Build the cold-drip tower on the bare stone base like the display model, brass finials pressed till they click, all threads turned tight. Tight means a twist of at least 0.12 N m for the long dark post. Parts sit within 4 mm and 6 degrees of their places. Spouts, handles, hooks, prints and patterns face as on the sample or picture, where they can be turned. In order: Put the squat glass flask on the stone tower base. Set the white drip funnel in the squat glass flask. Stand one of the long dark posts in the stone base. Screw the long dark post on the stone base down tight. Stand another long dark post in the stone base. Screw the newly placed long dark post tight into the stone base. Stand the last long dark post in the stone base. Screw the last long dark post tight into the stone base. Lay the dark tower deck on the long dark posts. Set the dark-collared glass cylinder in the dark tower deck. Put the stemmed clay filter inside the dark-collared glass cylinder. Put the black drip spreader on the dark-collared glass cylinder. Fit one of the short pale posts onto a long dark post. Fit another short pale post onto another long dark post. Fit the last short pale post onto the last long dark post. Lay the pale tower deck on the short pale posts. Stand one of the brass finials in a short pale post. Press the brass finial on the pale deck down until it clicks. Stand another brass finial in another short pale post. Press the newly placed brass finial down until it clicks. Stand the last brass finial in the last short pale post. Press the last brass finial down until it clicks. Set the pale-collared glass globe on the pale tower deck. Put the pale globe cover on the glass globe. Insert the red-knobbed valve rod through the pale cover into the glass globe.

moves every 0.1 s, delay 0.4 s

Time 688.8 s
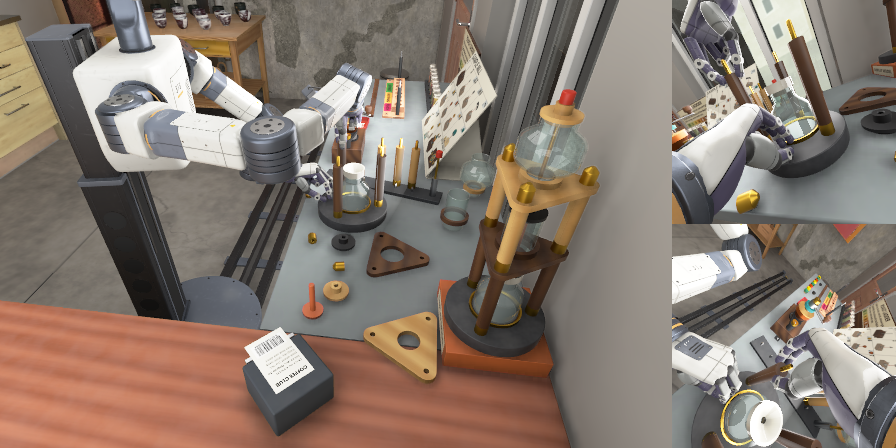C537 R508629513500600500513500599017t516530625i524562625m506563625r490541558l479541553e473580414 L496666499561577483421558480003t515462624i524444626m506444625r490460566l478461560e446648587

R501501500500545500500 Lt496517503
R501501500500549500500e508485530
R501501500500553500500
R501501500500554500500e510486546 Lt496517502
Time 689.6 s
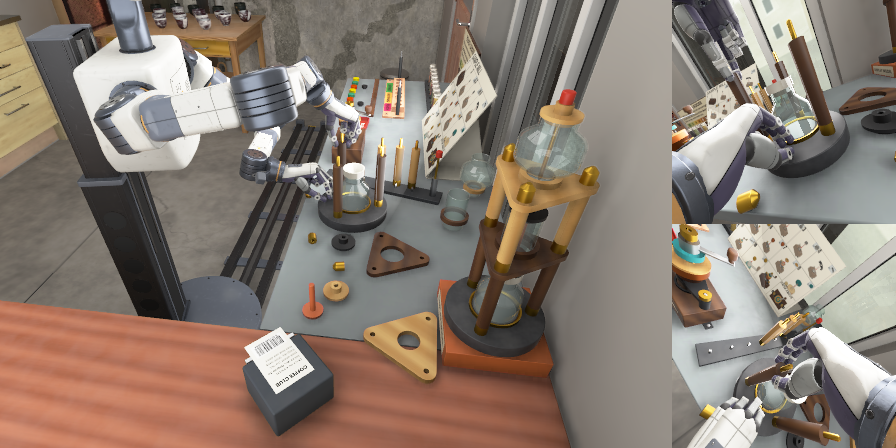C537 R508629513500600500599500517017t516530624i524562625m506563625r490542556l478542551e475563430 L496666500561577483421558480003t515462624i524444626m506444625r490460566l478461560e446648586

R501501500499543501500t500499500i500503500m500503500 L499506500
R501501500499523501500t500497500i500505500m500505500
R501501500500495500500t500496499i500507500m500506500r500499502l500499501e499497498
R500501499500468500500t500496499i500505500m500504500r500499506l500500503e497491476 Lt496517503
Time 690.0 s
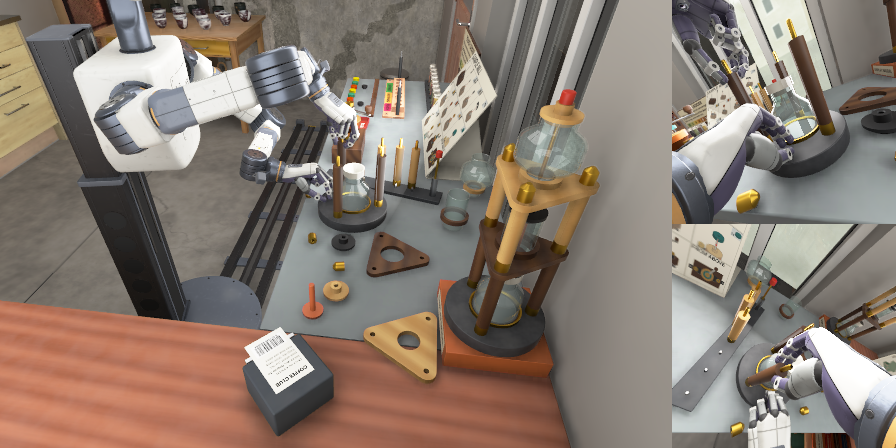C537 R508629513501600501577500436019t516528625i524562626m506563625r490542556l478542551e478563449 L496666500561577483421558480004t516462624i524444626m506444625r490460566l478461560e446648586

R500500499500451500500t500498500r500499505l500499503
R500500499500445500500l501498506
R500500500501444500500t500501500r500500502e492502448
R500500500501443501500r500500502l500500503
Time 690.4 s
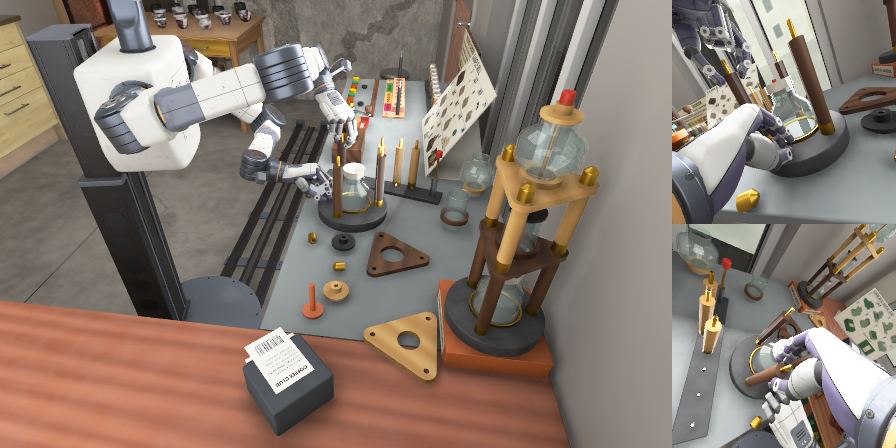C537 R508630513500600500570500429028t515525624i524568626m506568625r490541557l478541552e478563450 L496666500561577483421558480003t515462624i524444626m506444625r490460566l478461560e445648586

R500500500500443500500r500500502l500500502e488509449
R501500499500444500500r500500502
R501500499501448500500r500500502e489509465
R501500500501453501500r500500502
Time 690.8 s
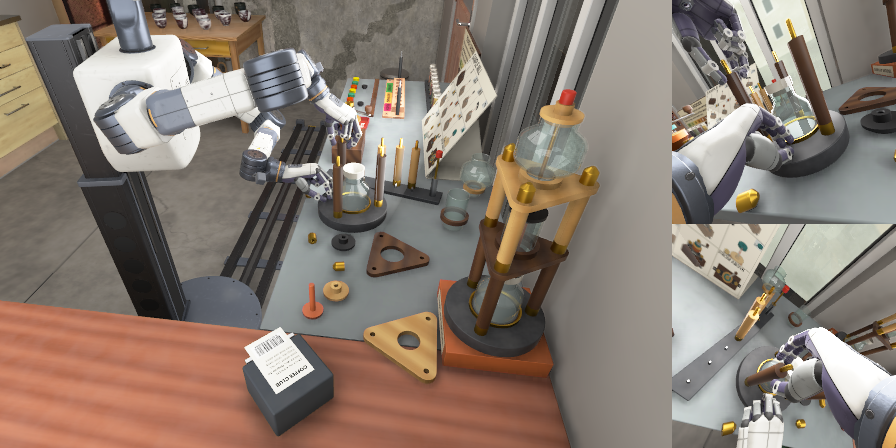C537 R508630513500600500600500496030t515524624i524570625m506569625r490541562l478539558e475563430 L496666499561577483421558480003t515461624i524444626m506444625r490460566l478461560e445648586

R501500500501458500500
R501501501501460500500
R502500500501460500500e504532494
R502500500501459500500e509545503
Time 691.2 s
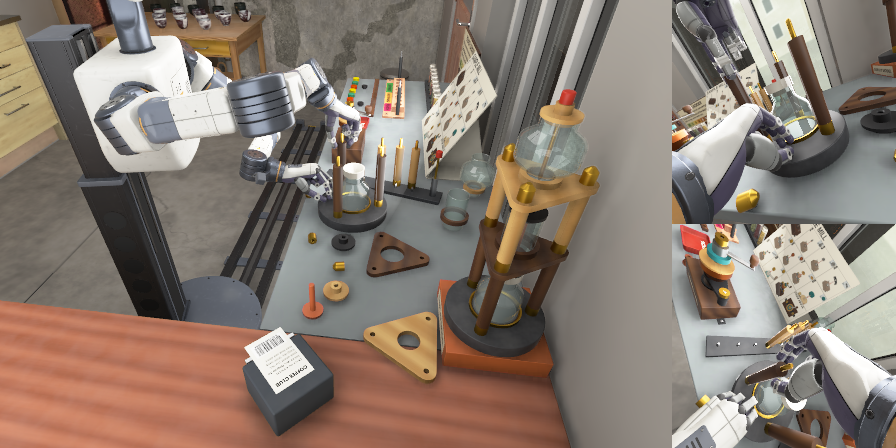C537 R508629513500600499571501571030t515525624i524570625m506569625r490541565l478540559e471567416 L496666499561577483421558480003t515462624i524444626m506444625r490460566l478461560e445648586

R502501500500455500500e511550511
R501501500500450500500
R501501500500446500500
R501500500500445500500
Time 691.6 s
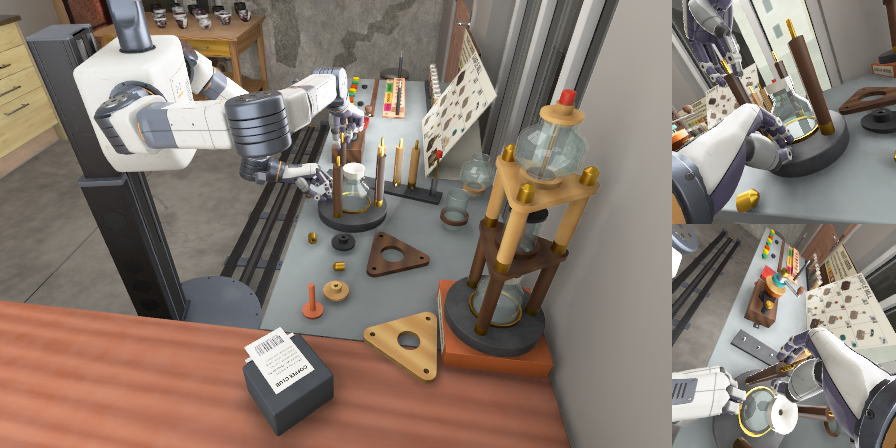C537 R508629513500600500529500596030t515525624i524570625m506569625r490541566l478540559e473579414 L496666499561577483421558480003t515461624i524444626m506444625r490460566l478461560e445648586

R501501501500444500500e515502551
R501501501499443500500t500502500i499497500m500498500e512493555
R501500501499443499500t500504500i499494500m500495500
R501500500499443499500t500504500e505487558 Le499500500
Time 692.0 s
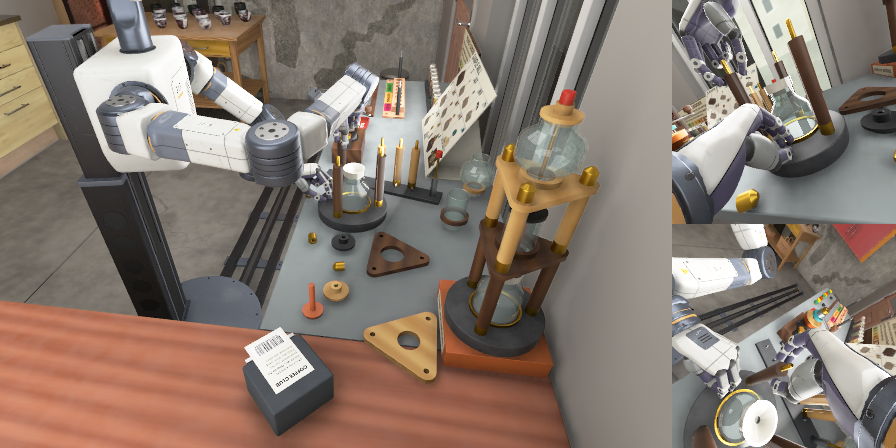C537 R508629513500600500461500592030t515525624i524570625m506569625r490541566l478540559e478591426 L496666499561577483421558480003t515461624i524444626m506444625r490460566l478461560e446648586

R501500500499459500500t500504500i500494500m500495500
Rt500504500i500494500m500495500
R501500499499495499500t499499500i500499500m500495500
Rt500505499i500497499m500498499
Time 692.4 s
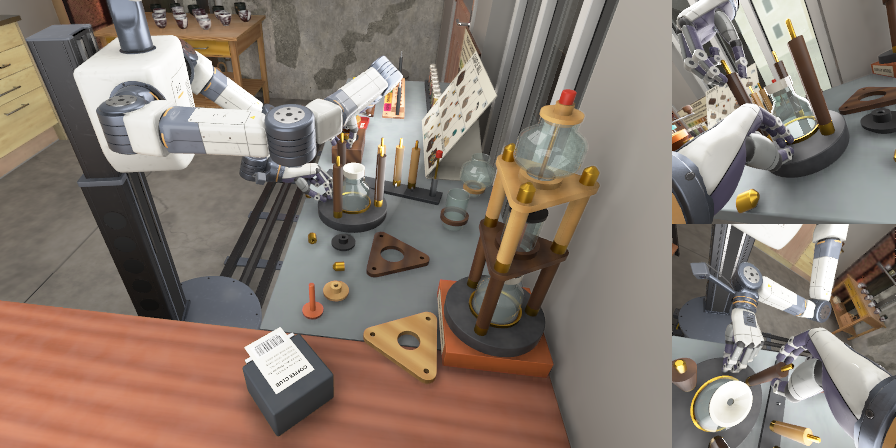C537 R508630513500600501407499538024t515527624i523566626m506566625r490541566l478540559e482589448 L496666499561577483421558480003t515462624i524444626m506444625r490460566l478461560e446648586

Rt500512497i499494498m500496498r500500498l501500498 Lt497516504
R502501500499508500500t501518494i499491497m499493496r500500497e499497493
R502501500499528500500t501514496i499493498m499494497l501501497 Lt497516503
R501501499500548499500t501511497i499494498m500495498r500500497e498502452
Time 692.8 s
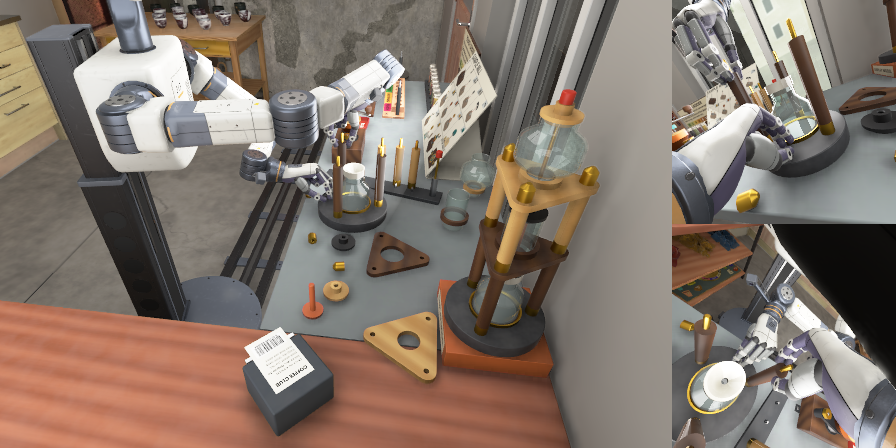C537 R508629513500600501401500511020t515528625i524563626m506563626r490541566l478540559e482587453 L496666499561577483421558480003t515462624i524444626m506444625r490460566l478461560e446648586

R501501499501557499500r500500497l501500498 Lt496518502
R501501499501559500500t501513496i498493497m500493497l500500498e489500439
R501501499501560500500t502514496i498492497r500500497l500500498
R501501499500559500500t502515495i498491497m499492496l500500498e483485449 Lt497518503
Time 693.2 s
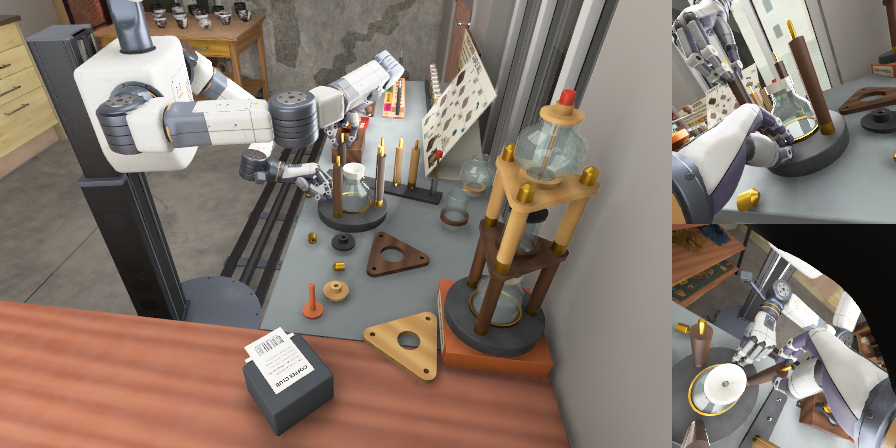C537 R508630513500600499410501544018t515530624i524562626m506563625r490541562l479540556e482587444 L496666500561577483421558480002t515461624i524444626m506444625r490460566l478461560e446648586

R501500500501555500500m500492497r500501497l500501498
R501500500501550500500m500492497l500501498e485470472
R501500499501546499500r500501498l500501498
R501500499500542499500
